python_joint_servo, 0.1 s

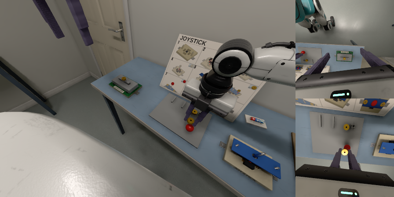R joints 102 19 -96 103 100 -85 -83, 401 -26 81, 0 1 -100, -23 -97 -1, 26. L joints 2 135 13 92 136 -99 11, 355 415 329, 0 0 -100, 0 100 0, 128. Torso joints 328. Base. Camera 140 36 445, 59 30 -75, 45 -89 0
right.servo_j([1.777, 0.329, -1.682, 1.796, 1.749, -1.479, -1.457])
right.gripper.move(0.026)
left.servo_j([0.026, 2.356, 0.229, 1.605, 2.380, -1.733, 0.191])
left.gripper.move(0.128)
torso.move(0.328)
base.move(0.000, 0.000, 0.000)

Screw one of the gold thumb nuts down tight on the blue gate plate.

right.servo_j([1.773, 0.495, -1.679, 1.902, 1.738, -1.506, -1.830])
right.gripper.move(0.013)
left.servo_j([0.027, 2.356, 0.229, 1.606, 2.379, -1.732, 0.191])
